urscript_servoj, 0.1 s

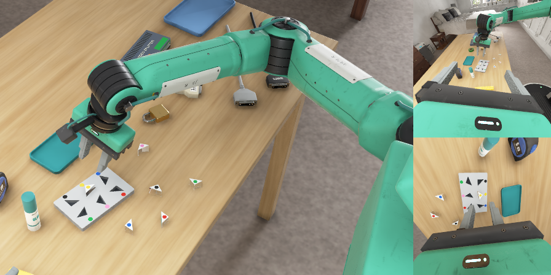R joints 76 43 -74 102 -111 90 -22, 639 -207 898, 24 1 -97, 95 -20 23, 34. L joints 53 36 -26 94 115 -78 117, 618 147 1090, 0 -96 -29, -95 9 -28, 110. Torso joints 565. Camera 230 468 1791, 19 -66 -72, -93 -35 8
servoj([1.3192, 0.7444, -1.2909, 1.7796, -1.9290, 1.5676, -0.3874]) # right
rq_move(177) # right
servoj([0.9202, 0.6354, -0.4507, 1.6476, 2.0066, -1.3651, 2.0379]) # left
rq_move(0) # left
set_torso([0.565])

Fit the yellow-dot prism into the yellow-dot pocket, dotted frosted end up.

servoj([1.3319, 0.7923, -1.2769, 1.8976, -1.9740, 1.5652, -0.3246]) # right
servoj([0.9208, 0.6348, -0.4514, 1.6462, 2.0062, -1.3654, 2.0374]) # left
